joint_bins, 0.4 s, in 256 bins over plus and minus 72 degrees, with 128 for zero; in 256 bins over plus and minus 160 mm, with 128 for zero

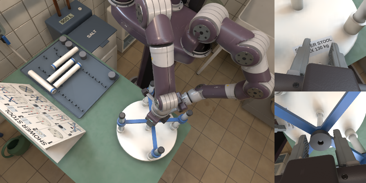R joints -55 56 26 55 0 43 -31, 346 229 200, 0 0 -100, 100 -7 0, 48. L joints 91 91 29 95 84 45 137, 216 237 46, 71 -47 -53, -55 -83 0, 36. Torso joints 927. Base. Camera 617 243 968, -39 -18 -90, -60 79 10

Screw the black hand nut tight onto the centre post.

128 129 127 128 128 129 44 129 128 128 128 128 128 128 128 99 128 128 128 128
